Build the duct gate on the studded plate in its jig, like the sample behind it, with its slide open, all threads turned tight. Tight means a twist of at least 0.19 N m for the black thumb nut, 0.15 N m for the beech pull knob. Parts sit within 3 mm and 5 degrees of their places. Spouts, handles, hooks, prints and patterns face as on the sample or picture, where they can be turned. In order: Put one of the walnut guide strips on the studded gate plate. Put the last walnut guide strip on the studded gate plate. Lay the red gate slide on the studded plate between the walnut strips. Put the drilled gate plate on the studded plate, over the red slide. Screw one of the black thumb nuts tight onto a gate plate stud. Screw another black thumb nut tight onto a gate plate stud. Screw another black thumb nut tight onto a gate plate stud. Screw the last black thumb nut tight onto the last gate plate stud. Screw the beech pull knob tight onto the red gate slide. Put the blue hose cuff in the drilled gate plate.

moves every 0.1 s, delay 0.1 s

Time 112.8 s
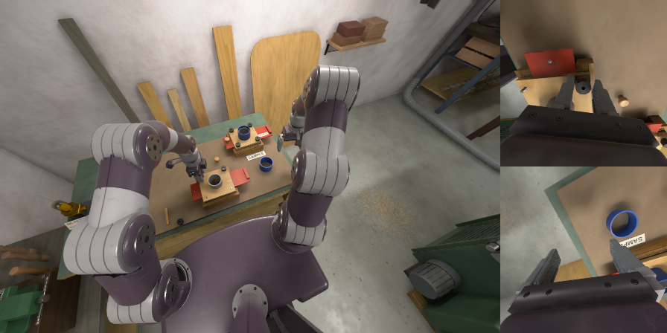C557 R546657375500600500401500485094e539550327 L440672345500600501479499598036e442561299

L500500499499441500500
L500500499500440500500
L500499498500440500500
L499498498500440499500
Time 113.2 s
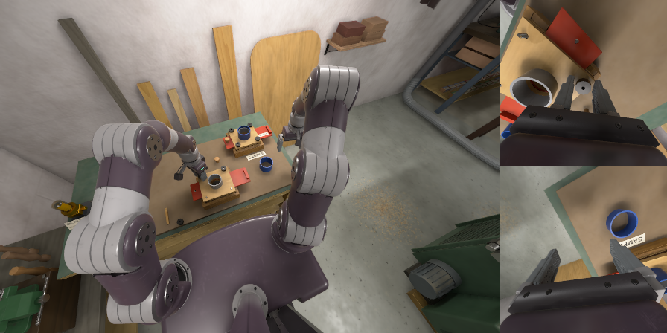C557 R546657375500600500401500485094e539550327 L440672345500600500412500548036e442562300

L499499499500441499500
L499499499500440500500
L500499499500440500500
L500499499500440500500
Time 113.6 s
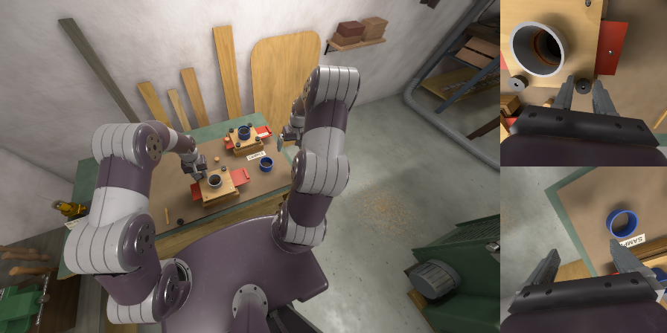C557 R546657375500600500401500485094e539550327 L440672345500600500407500464036e442561300

L500500498500441499500
L499499499500441499500
L499499499500440500500
L499499499500440500500
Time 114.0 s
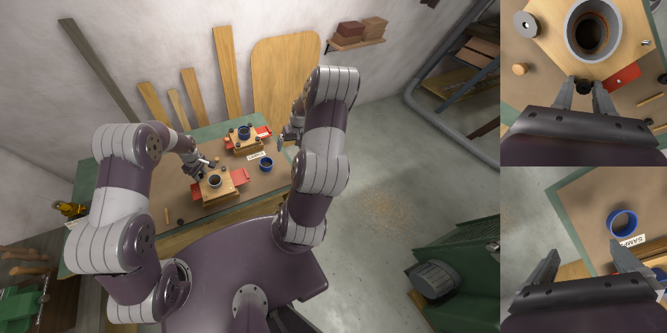C557 R546657375500600500401500485094e539550327 L440672345500600500466500406036e442561300

L500499499500440500500
L500499499500440500500
L500499498500440500500
L499499498500442500500
